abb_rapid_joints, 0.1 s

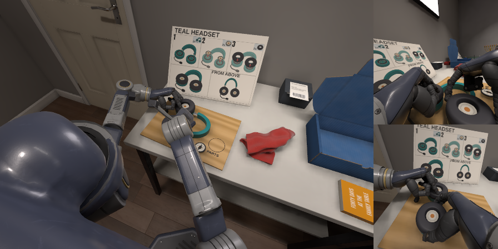R joints -71 47 17 60 -32 -62 68, 421 334 811, 2 49 -87, 100 0 2, 81, tips 17 -2 125, 26 94 125, 7 94 125, -10 43 56, -22 42 50. L joints 64 44 -37 52 103 -93 -58, 495 357 825, 9 -76 -64, -77 36 -53, 0, tips 21 -44 80, 17 -52 126, 6 -44 74, -10 -40 66, -22 -38 60. Torso joints 485. Base. Camera 91 44 1341, 52 36 -77, 57 -82 0
T_ROB_R: MoveAbsJ [-71.0,46.7,16.8,59.7,-32.0,-61.9,67.9], vmax, fine, tool0;
T_ROB_R: g_MoveTo 80.9;
T_ROB_R: Set_thumb [17.3,-1.7,124.6];
T_ROB_R: Set_index [25.8,94.0,125.5];
T_ROB_R: Set_middle [6.9,94.4,125.2];
T_ROB_R: Set_ring [-10.0,43.1,56.0];
T_ROB_R: Set_little [-22.0,42.0,50.4];
T_ROB_L: MoveAbsJ [64.5,43.5,-36.9,51.5,103.2,-93.1,-57.5], vmax, fine, tool0;
T_ROB_L: g_MoveTo 0.0;
T_ROB_L: Set_thumb [21.0,-43.9,80.3];
T_ROB_L: Set_index [16.6,-51.6,125.5];
T_ROB_L: Set_middle [5.9,-43.7,74.2];
T_ROB_L: Set_ring [-10.4,-40.2,66.0];
T_ROB_L: Set_little [-22.2,-38.3,59.9];
Set_torso [484.9];
Set_base [0.0,0.0,0.0];

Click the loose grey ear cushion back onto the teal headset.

T_ROB_R: MoveAbsJ [-70.6,47.9,17.2,57.4,-31.4,-63.0,67.6], vmax, fine, tool0;
T_ROB_R: g_MoveTo 65.5;
T_ROB_R: Set_thumb [17.9,48.6,117.7];
T_ROB_R: Set_index [22.6,70.6,125.5];
T_ROB_R: Set_middle [5.3,69.0,120.9];
T_ROB_R: Set_ring [-10.2,42.5,55.8];
T_ROB_R: Set_little [-21.3,41.2,50.8];
T_ROB_L: MoveAbsJ [64.3,43.5,-37.1,51.2,103.0,-93.1,-57.6], vmax, fine, tool0;
T_ROB_L: Set_thumb [21.7,-44.1,80.3];
T_ROB_L: Set_index [15.7,-52.7,125.3];
T_ROB_L: Set_middle [5.8,-43.7,74.2];
T_ROB_L: Set_ring [-10.4,-40.2,65.9];
T_ROB_L: Set_little [-22.1,-38.3,59.8];
Set_torso [483.8];
